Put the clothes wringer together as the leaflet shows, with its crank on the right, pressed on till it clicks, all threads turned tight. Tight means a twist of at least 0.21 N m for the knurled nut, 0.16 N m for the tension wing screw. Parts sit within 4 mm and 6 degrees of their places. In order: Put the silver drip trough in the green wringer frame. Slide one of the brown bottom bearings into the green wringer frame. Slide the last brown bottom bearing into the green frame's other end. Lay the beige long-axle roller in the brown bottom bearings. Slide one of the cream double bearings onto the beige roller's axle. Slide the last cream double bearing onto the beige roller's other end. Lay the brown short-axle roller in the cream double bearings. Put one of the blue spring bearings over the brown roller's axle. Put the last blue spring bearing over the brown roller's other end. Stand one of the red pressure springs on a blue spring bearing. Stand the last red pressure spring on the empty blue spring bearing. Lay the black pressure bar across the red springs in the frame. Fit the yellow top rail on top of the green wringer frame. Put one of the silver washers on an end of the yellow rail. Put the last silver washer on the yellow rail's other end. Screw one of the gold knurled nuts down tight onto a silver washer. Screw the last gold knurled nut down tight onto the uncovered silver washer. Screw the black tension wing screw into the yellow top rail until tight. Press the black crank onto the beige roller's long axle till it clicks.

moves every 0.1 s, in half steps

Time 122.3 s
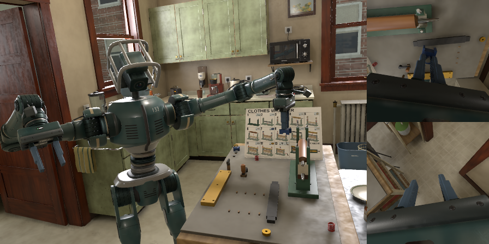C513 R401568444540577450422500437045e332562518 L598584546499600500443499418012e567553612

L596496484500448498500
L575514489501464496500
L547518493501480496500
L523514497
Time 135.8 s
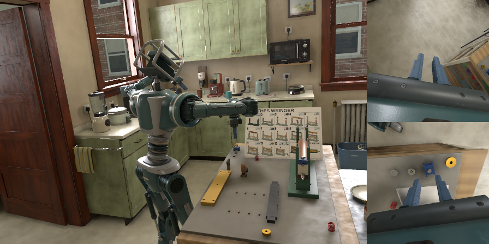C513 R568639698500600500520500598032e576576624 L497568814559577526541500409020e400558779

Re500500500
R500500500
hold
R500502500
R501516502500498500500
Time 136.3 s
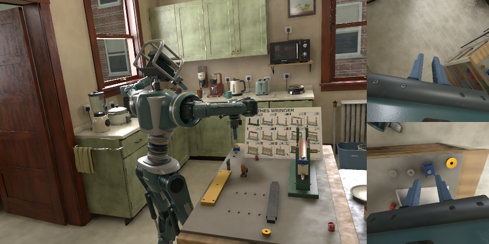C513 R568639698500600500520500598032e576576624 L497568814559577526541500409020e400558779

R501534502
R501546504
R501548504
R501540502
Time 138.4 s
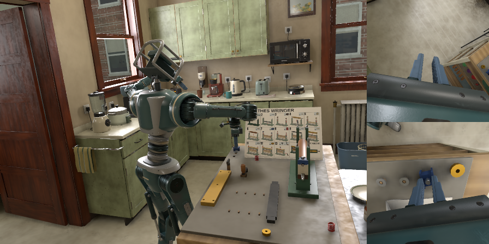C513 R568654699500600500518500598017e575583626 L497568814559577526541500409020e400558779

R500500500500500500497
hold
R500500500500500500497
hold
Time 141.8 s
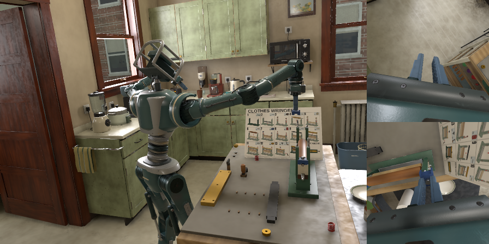C513 R635585617499600501535500594011e569553591 L497568814559577526541500409020e400558779

R530516470
R515508489
hold
R502500500
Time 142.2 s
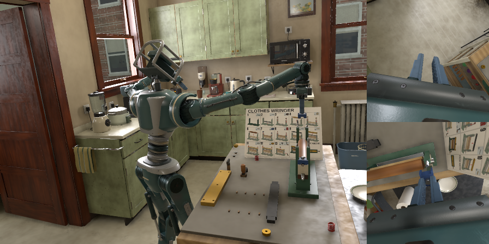C513 R639587613500600500535500593011e570554593 L497568814559577526541500409020e400558779

hold
R500502500
R501514504
R503530505500500502500
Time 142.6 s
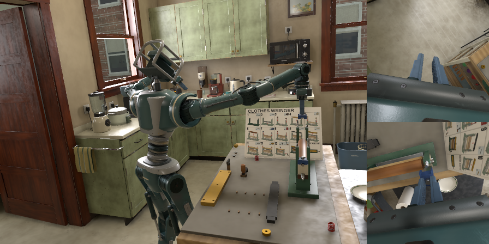C513 R639589614500600500535500593011e570554592 L497568814559577526541500409020e400558779

R503550503
R501562502
R498550500
R498530500
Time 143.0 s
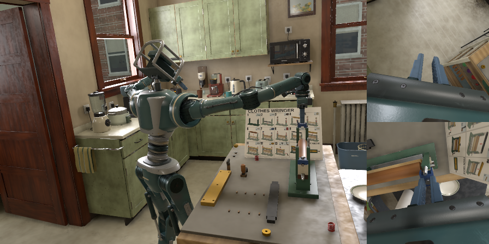C513 R639600614499600500536501593011e570559590 L497568814559577526541500409020e400558779

R500514500
R500508502
R500504500
hold
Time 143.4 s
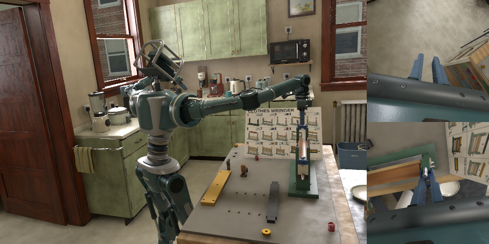C513 R639602614499600500536500593011e570560589 L497568814559577526541500409020e400558779

R500500500
hold
R500502500
R500514500
R500528500
R500542500
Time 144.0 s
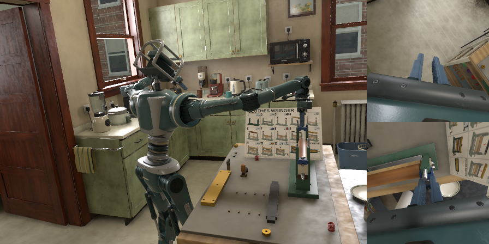C513 R639604614499600500535501593011e570561588 L497568814559577526541500409020e400558779

R500550500
R500550500502500500500
R498544500e499506494
R498530500e499500496
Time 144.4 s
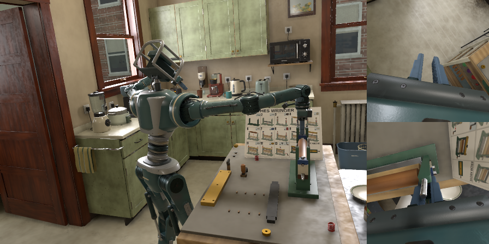C513 R639616614499600500536500593011e569564587 L497568814559577526541500409020e400558779

R500514500e499502498
hold
hold
hold
R500500500500500500526
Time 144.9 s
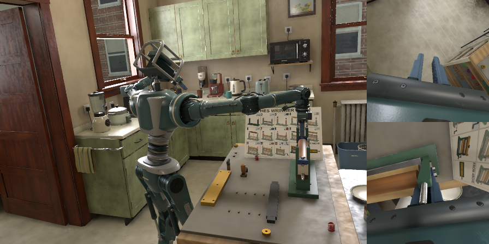C513 R639618614499600500536500593011e569565587 L497568814559577526541500409020e400558779

hold
hold
hold
hold
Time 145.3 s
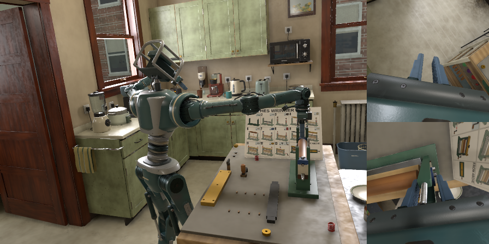C513 R639618614499600500536500593037e569565587 L497568814559577526541500409020e400558779

hold
R500484500
R500456500
R500424502
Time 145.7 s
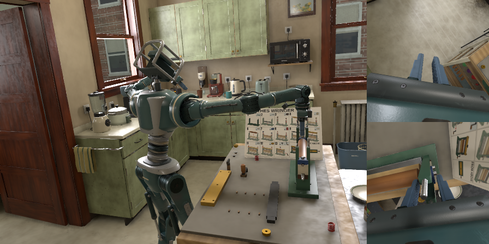C513 R639613614499600500536500593037e569563587 L497568814559577526541500409020e400558779

R500402500
R483408512
R448434537
R421472555
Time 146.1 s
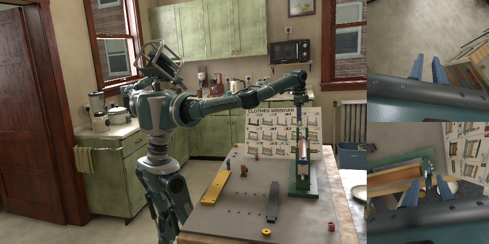C513 R634595618499600501536500593037e568558586 L497568815559577526541500409020e400558779

R409514565
R406550568
R411578563
R416590560
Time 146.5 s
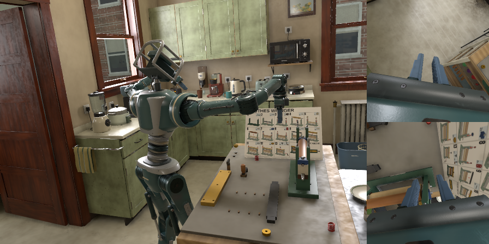C513 R615603631500600500535500593037e564563577 L497568814559577526541500409020e400558779

R418592559e493516486
R421594557
R426596552
R436598544500502500500
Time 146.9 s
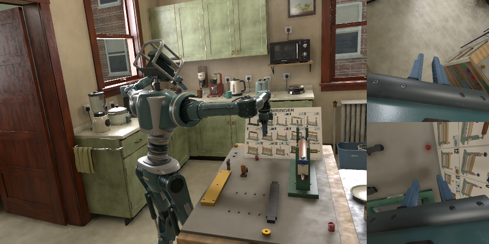C513 R598623643500600500536500593037e564566576 L497568814559577526541500409020e400558779

R448594537
R461580528
R475554517
R488530507
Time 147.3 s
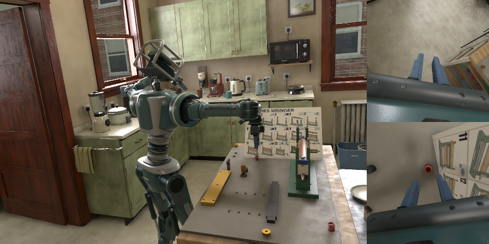C513 R590639649500600499536501593037e566570580 L497568814559577526541500409020e400558779

R496512501
R500502500
hold
hold
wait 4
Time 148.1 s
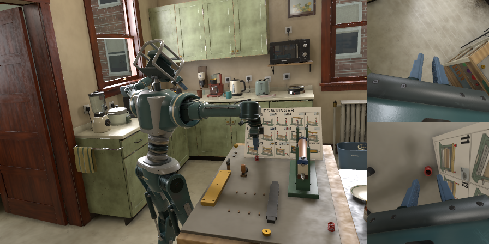C513 R589642650500600500536500593037e566570580 L497568814559577526541500409020e400558779

R502518500
R502536500
R500548500e508506510
R500548500502498500500e506504510
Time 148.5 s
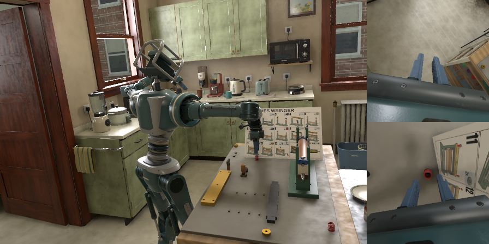C513 R589647650500600500536500593037e567571581 L497568814559577526541500409020e400558779

R500542500
R500532500
R498522500
R500512500
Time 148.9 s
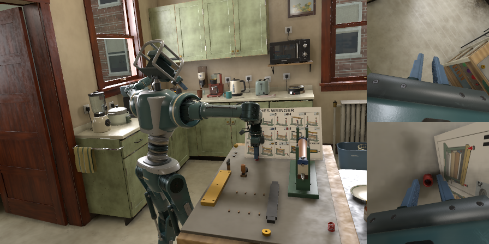C513 R589656650500600500536500593037e568573583 L497568814559577526541500409020e400558779

R500506500
hold
R500500500
hold
R500500500500500500497
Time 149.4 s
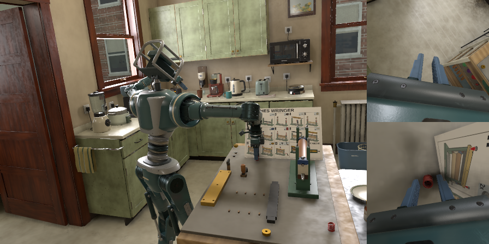C513 R589657650500600500536500593037e568573583 L497568814559577526541500409020e400558779

R500500500500500500496
hold
R500500500500500500497
hold
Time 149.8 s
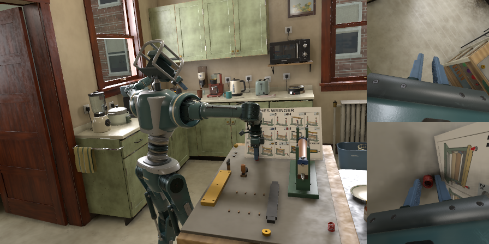C513 R589657650500600500536500593030e568573583 L497568814559577526541500409020e400558779

R500500500500500500497
hold
R500500500500500500497
hold
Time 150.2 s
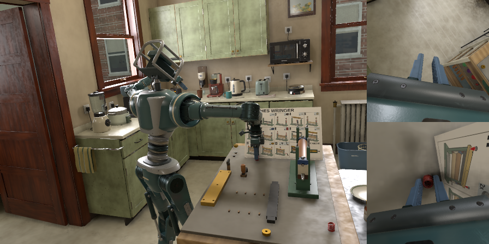C513 R589657650500600500536500593024e568573583 L497568814559577526541500409020e400558779

R500500500500500500497
hold
R500500500500500500497
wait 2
R500496500
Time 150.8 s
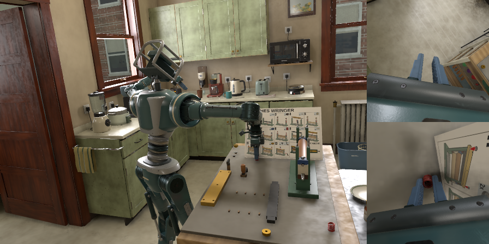C513 R589657650500600500536500593020e568573583 L497568814559577526541500409020e400558779

R500486500
R502468499
R508438494
R515412489
